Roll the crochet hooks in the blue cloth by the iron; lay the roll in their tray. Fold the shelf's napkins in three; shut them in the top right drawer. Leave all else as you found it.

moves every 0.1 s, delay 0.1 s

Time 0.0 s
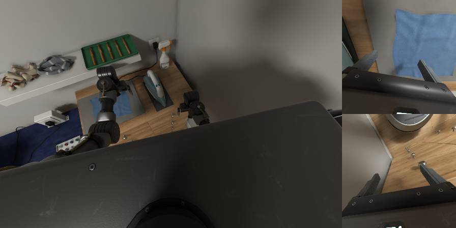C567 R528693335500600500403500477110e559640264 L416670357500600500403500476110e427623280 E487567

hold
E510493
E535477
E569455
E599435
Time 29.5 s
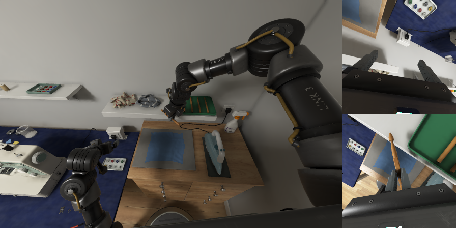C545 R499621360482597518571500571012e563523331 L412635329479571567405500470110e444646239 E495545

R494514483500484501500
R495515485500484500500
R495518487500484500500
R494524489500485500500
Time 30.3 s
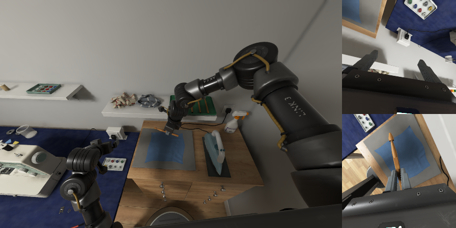C545 R494643349476597508532500595012e559538334 L412635329479571567405500470110e444646239 E495545

R495548493500485500500e495545504
R496546494500487501500e499546501
R497544496500490501500e497544500
R498541498500493500500e500542497
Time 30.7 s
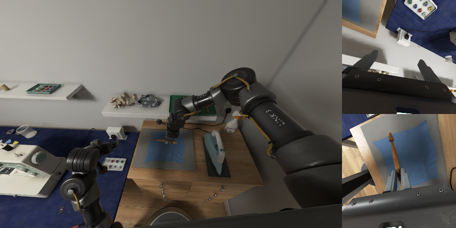C545 R492660347474597503515500599012e558552335 L412635329479571567405500470110e444646239 E495545

R498538498501495500500e497539496
R498532498501496500500
R499524499500497500500
R500512500
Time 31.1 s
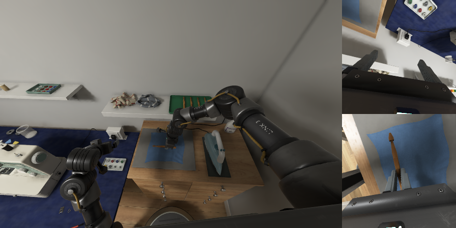C545 R491676347474597501507500600012e556570334 L412635329479571567405500470110e444646239 E495545

hold
hold
hold
hold
R501508499e503510498
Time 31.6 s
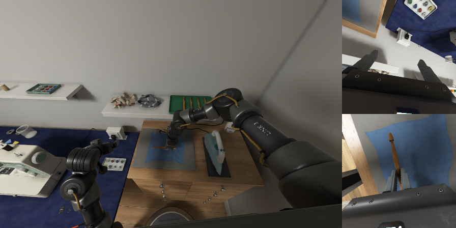C545 R491677347474597501506500600012e556570333 L412635329479571567405500470110e444646239 E495545

R503517497e505519496
R505523496e504523495
R504522499
R501521499
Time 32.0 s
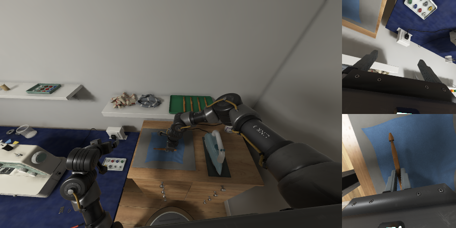C545 R493684346474597501507500600012e557578332 L412635329479571567405500470110e445646239 E495545

R500520499
R500513499
hold
hold
